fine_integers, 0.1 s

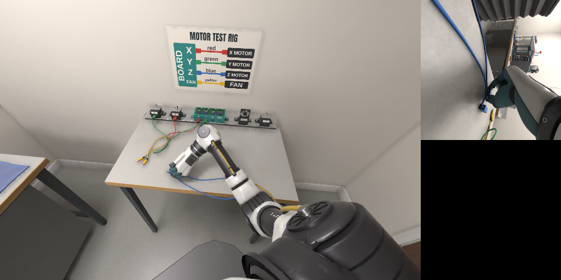R 487 -158 14, 54 48 -69, -66 75 0, 0, tips 15 36 124, 16 58 125, 6 45 63, -10 41 57, -22 41 51. Base. Head -34 45. Camera 76 -50 631, 56 -40 -72, -56 -83 2
48741,-15793,1405,-8294,22109,3567,31,1518,3617,12428,1577,5821,12531,638,4475,6323,-956,4131,5702,-2173,4148,5117,0,0,0,-5980,7767

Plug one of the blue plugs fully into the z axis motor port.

48716,-15691,1840,-8294,22107,3568,0,1718,5017,11928,1777,4421,12031,634,4486,6269,-1056,4231,5602,-2147,4164,5076,1,0,0,-5982,7767
